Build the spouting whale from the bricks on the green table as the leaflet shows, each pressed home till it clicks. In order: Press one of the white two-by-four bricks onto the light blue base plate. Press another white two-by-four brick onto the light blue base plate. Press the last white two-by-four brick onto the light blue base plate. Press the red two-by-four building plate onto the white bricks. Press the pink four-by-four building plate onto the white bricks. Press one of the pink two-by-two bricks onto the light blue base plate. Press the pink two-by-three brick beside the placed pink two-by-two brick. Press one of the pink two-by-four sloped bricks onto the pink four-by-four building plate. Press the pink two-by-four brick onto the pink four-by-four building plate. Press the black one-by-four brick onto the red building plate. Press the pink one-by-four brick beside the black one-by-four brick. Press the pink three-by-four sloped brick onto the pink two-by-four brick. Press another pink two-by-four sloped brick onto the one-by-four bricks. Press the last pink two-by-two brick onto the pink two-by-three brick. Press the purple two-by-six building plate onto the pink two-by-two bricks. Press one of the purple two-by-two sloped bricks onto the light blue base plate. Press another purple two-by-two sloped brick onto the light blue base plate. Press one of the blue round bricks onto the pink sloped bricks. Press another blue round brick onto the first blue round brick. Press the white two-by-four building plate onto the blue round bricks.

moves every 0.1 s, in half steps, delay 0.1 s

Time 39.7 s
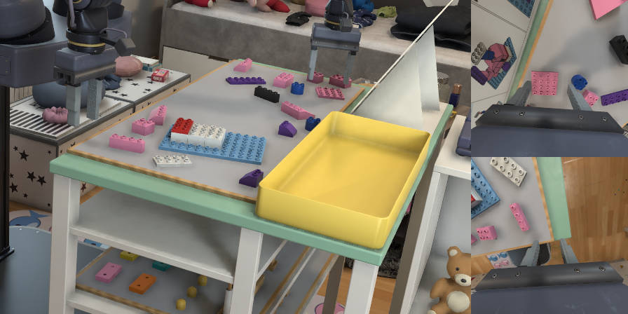C522 R447628577500600500451500413042e424495596 L572632707500600500400500501074e510538738

L505502506
hold
hold
L503512500
L506524499
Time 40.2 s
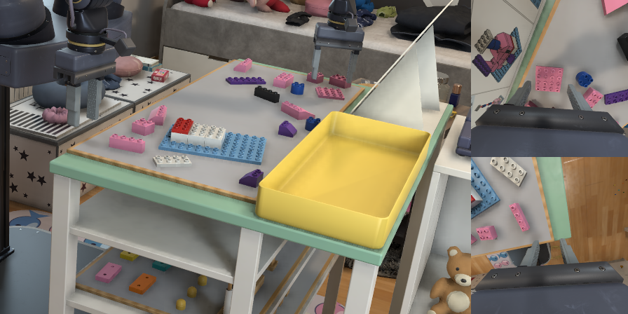C522 R447628577500600500451500413042e424495596 L573632709500600500400500498074e510539739

L506538499
L502542501
L500534503500500497500
L500520503500500497460
L500510503500500500460
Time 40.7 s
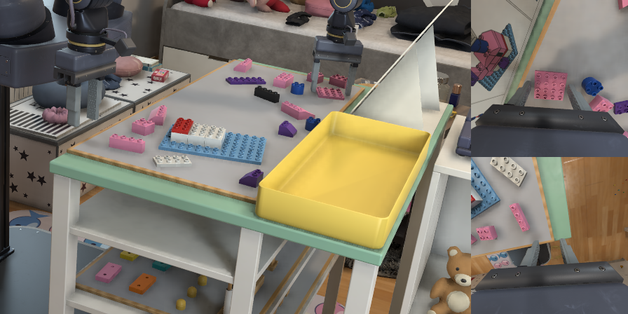C522 R447628577500600500451500413042e424495596 L574640708501600500400501498074e512544738

L500504503500500500460
hold
L500502500500500500460
L502502501500500500490
L500500500500500500490
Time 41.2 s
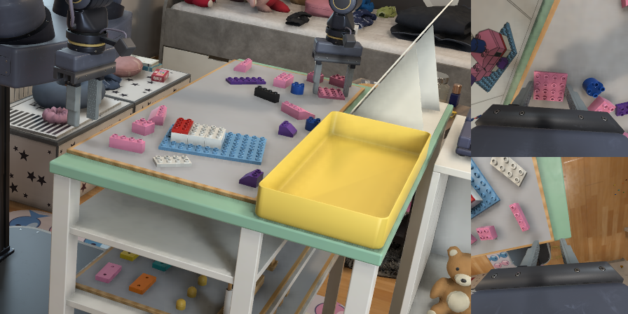C522 R447628577500600500451500413042e424495596 L574641708500600500400500498063e512545738

L497486500500502500490
L494472495500504500500
L485456479500510500500
L472450457499520502500
L453460431499532502500
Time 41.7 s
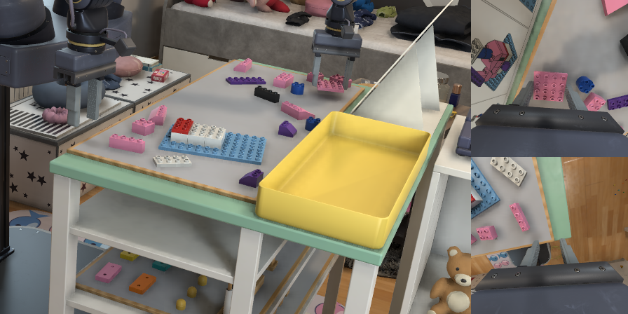C522 R447628577500600500451500413042e424495596 L572634705501600500400501503063e511540738

L439482414500540500500
L430498399500548500500
L428500395500550500500
L424502390499552502500
L426500391499550502500e497490433
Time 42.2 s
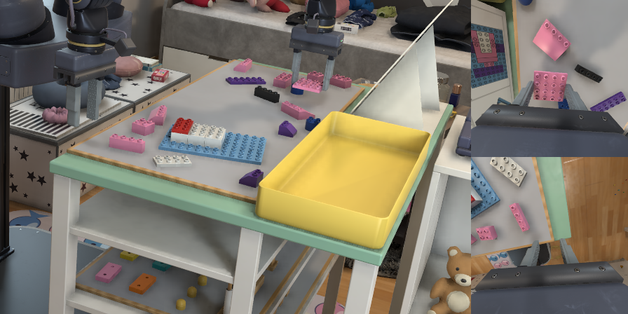C522 R447628577500600500451500413042e424495596 L555630680501600500409501541063e508531730

L426502394499550502500e497496429
L426502394500550500500e496500420
L423502392498550499500e495504415
L423502392498550499500
L426500394499550502500
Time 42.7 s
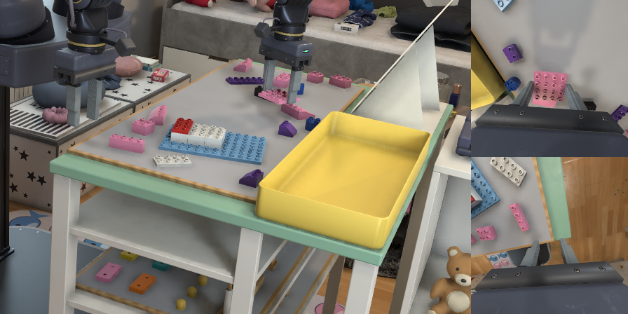C522 R447628577500600500451500413042e424495596 L536630652501600500436500577063e508530716

L426502394499550502500
L425502393500550500500
L425502393498550499500
L426500394498550499500
L428500398500548500500
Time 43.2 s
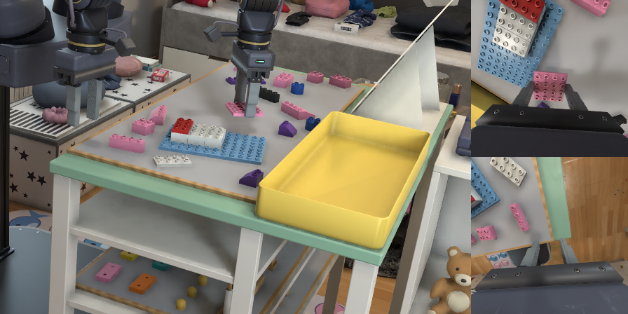C522 R447628577500600500451500413042e424495597 L517630623500600500477500597063e505534697

L432500406499544502500
L444502424497538500500
L460504446497528500500
L475506470498516499500
L490506490500506500500
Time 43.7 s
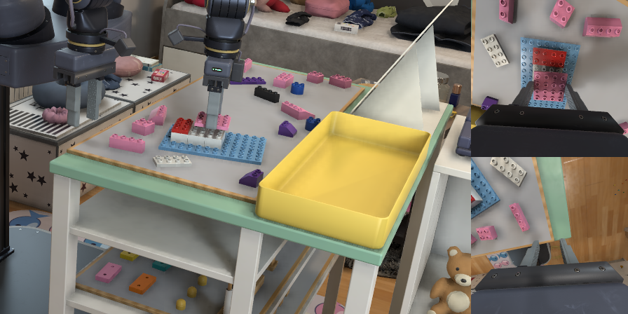C522 R447628577500600500451500413042e424495597 L503630603500600500510500600063e498540679

hold
L499500502
hold
L498502503
L496508505
